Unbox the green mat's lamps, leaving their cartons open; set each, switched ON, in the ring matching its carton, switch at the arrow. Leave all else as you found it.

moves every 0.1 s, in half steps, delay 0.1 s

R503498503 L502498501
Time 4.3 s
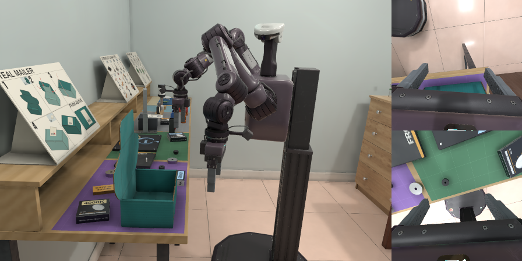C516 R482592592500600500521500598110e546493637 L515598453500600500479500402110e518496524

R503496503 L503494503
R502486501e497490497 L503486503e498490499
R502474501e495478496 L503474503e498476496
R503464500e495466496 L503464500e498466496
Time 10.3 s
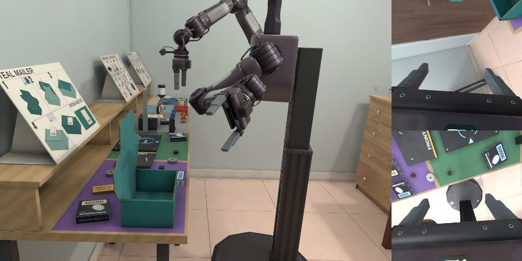C516 R482548592500600500521500598110e546449637 L513558439446550432542586529110e509558555

L505542538526518493500e528536482
L506536536525516492500e527532483
L506528534522514495500e523526485
L507520529518512497500e520522485
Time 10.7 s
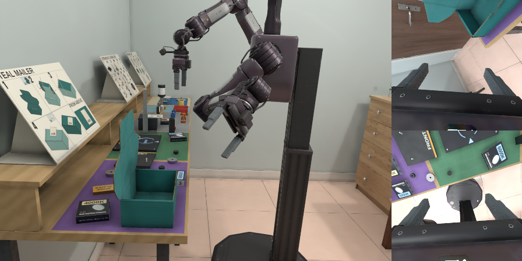C516 R482548592500600500521500598110e546449637 L513567447441564450551577539110e514564552

L506514524515512497500e517520488
L505512519513508497500
L504508514508506499500
L502504510
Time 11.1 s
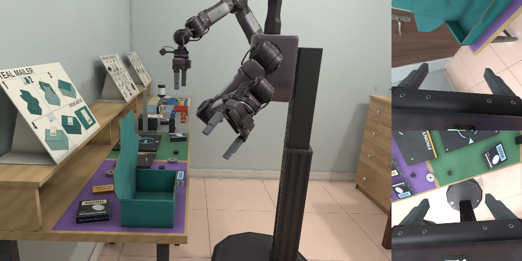C516 R482548592500600500521500598110e545449637 L514570451440569460555572542110e516566549

hold
L503498503
hold
hold
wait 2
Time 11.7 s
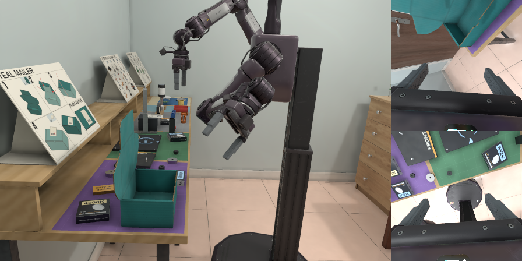C516 R482548592500600500521500598110e545449637 L514570451439569461555572542110e516566549

L506496502
hold
hold
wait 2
L502492494497502497500
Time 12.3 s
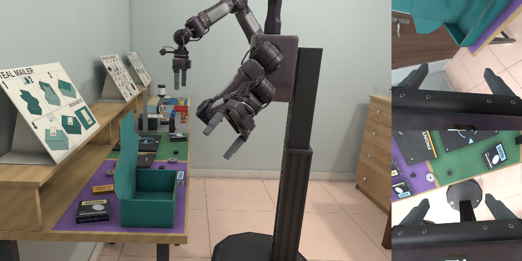C516 R482548592500600500521500598110e545449637 L514569451439569461555572542110e516566549

L500482484491502498500
L497470469484504497500
L493456458477506494500
L492442447469506490500
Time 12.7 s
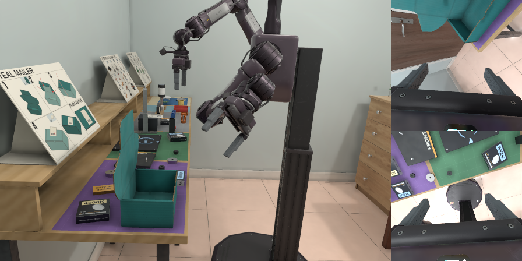C516 R482548592500600500521500598110e545449637 L513563445440566455559574532110e516568544

L489426439462508489500
L484410435456512487500
L477394434452514483500
L471378437444514480500
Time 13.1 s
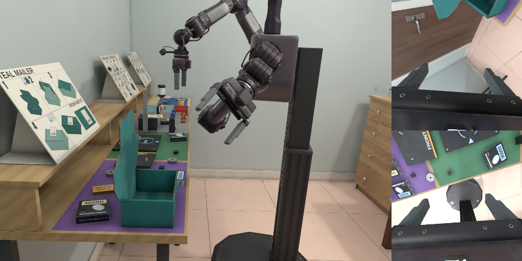C516 R482548592500600500521500598110e545449637 L509544430443556440568573502110e518570530

L463364444439516476500
L454354462434520466500
L446350489427528450500
L441358521423536433500
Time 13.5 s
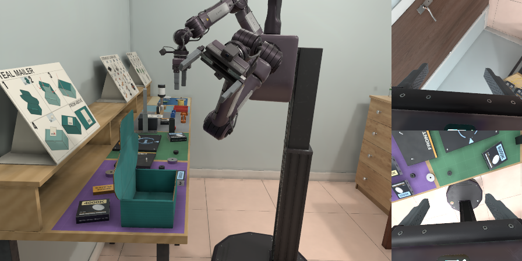C516 R482548592500600500521500598110e545449637 L498513421444537426582541459110e524568509

L435372544419536420500e534474412
L427392559417534413500e546472410
L423414568416532407500e545462415
L422436576417528403500
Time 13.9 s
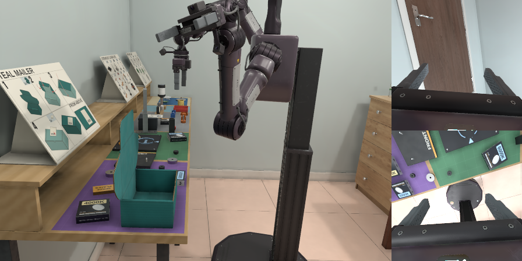C516 R482548592500600500521500598110e546449637 L482489433445526420565453440110e532561490

L424460580418522398500
L431484580419518394500e536438431
L441504578422514394500e534436440
L450520570425508396500e528434450
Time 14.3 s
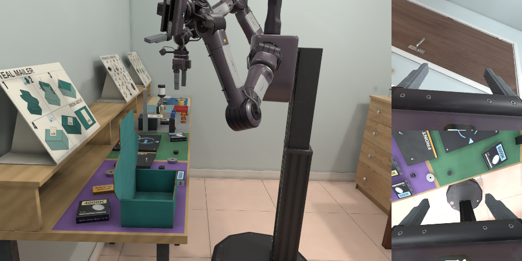C516 R482548592500600500521500598110e546449637 L466485450451516414494401485110e540547475

L460528561428504402500e522434458
L469532550433502408500e517436464
L477534541440498416500e512438473
L483532533446496427500
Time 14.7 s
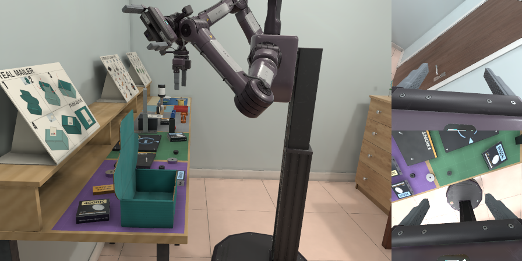C516 R482548592500600500521500598110e546449637 L457493461458502409430436531110e544533467

L488530527451496436500
L492528519459496446500
L497520513468496458500
L500514510476496470500
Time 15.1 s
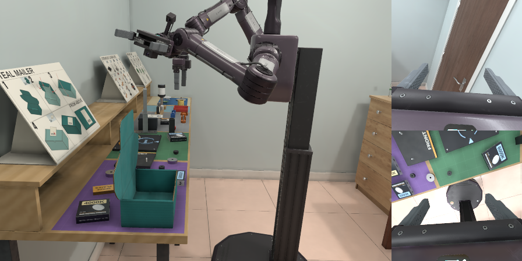C516 R482548592500600500521500598110e546449637 L455499465459490409411483542110e544525464

L502510507484498482500
L505502504492500491500
hold
hold
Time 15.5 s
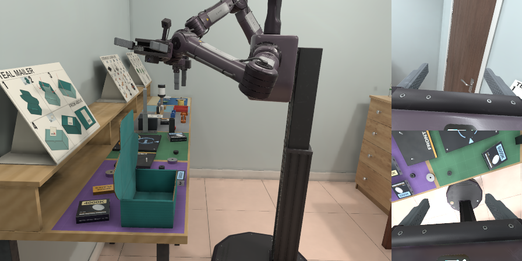C516 R482548592500600500521500598110e546449637 L455500466459487410409495542110e544523464

L503498503
L503500503500500500500
L499500504
L496504507500504497500
L491506511501508496500
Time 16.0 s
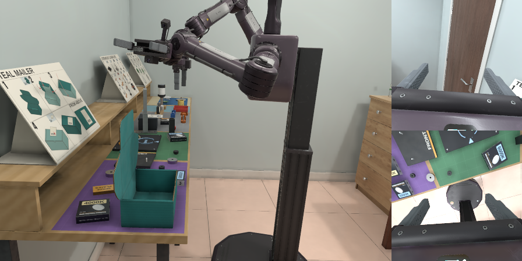C516 R482548592500600500521500598110e546449637 L453501467458487410410496543110e544522464

L487512515501510493500
L482514519502512491500
L477518525503516490500e495502503
L473522530502518488500e489504504
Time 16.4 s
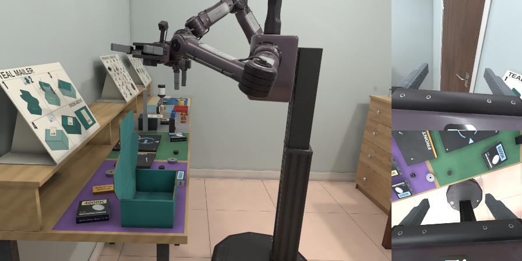C516 R482548592500600500521500598110e546449637 L449505471449492415414501551110e543522464

L471528535501520486500e489502504
L470530540503522484500e490502502
L467534546501524483500e489498504
L467538553501526483500e486496504
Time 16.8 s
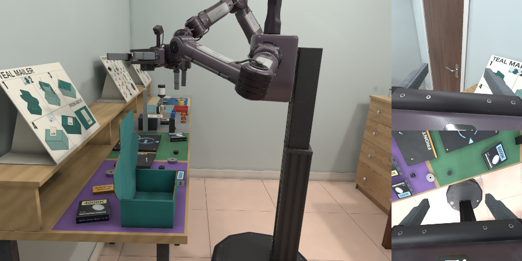C516 R482548592500600500521500598110e546449637 L441512479435500424424510565110e541524465

L466540560503530481500e486498504
L468542567502532478500e486500504
L471544572501534477500e482494506
L475546580499536476500e479492503
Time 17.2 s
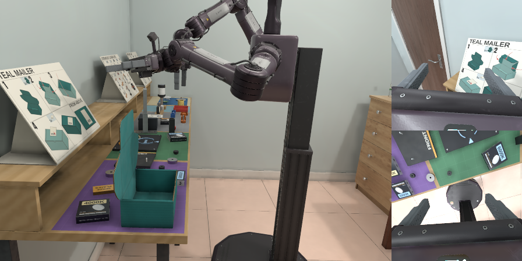C516 R482548592500600500521500598110e546449637 L432522494420512442444520581110e537524467

L480548584499536476500e482492506
L486552589499536476500e479490506
L493552590498538475500e482488509
L499550592496540473500e482486509
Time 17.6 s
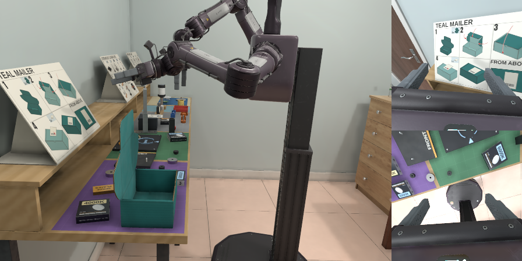C516 R482549592500600500521500598110e546449637 L428534513410528465473529592110e532523468

L507554592495540472500e481486510
L515554588495538472500e480486509
L522556586493538471500e477484509
L530554580493538471500e481482507
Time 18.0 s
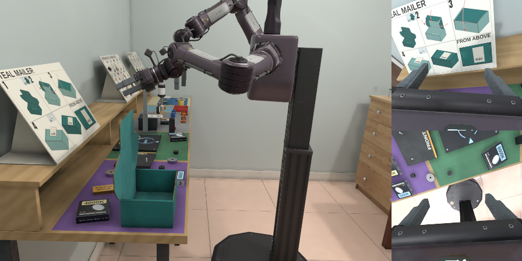C516 R482548592500600500521500598110e546449637 L430547532412546490508536593110e528520470

L538554570491536470500e481480507
L544554560490534468500e480478509
L549554548489532470500e484476507
L552552538489530470500e486474507
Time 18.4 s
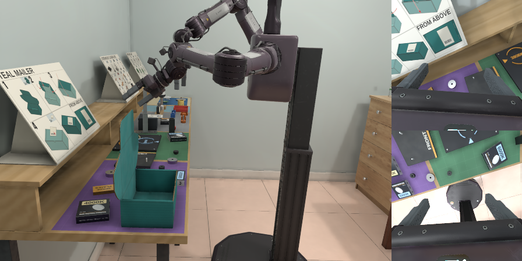C516 R482549592500600500521500598110e546449637 L439560545425565508541537584110e524515472

L555546527487528469500e485472508
L558544517487526469500e490470510
L559542507489522470500e491472505
L559536497489520470500e492472506
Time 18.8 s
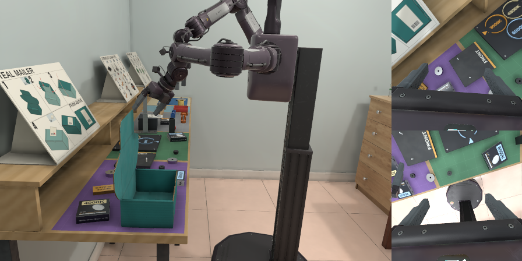C516 R482548592500600500521500598110e546449637 L451570549444582514564532570110e522508473

L559532489487516471500e495470506
L557528482487514471500e495472506
L555522478489512473500e499472504
L553518477490510474500e501468506
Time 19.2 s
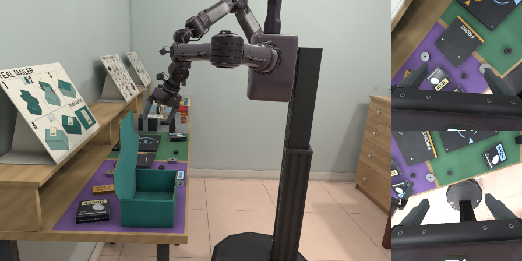C516 R482548592500600500521500598110e545449637 L463577545465593511577522559110e522502474

L550514474489508475500e499476504
L549510473491504477500e501474506
L546508473492502478500e503476503
L540504474493502481500e504480501
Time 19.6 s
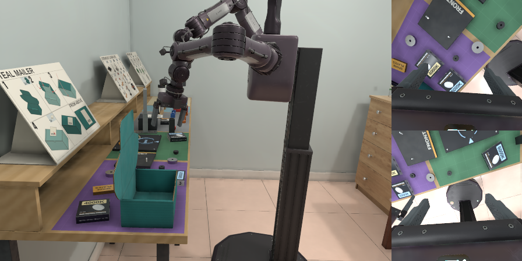C516 R482549592500600500521500598110e546449637 L474580539483598505583512555110e523496474

L536502475494502482500e503482503
L533500478494502485500e503482503
L531498481495500488500e502482504
L526498485496498489500e502490501
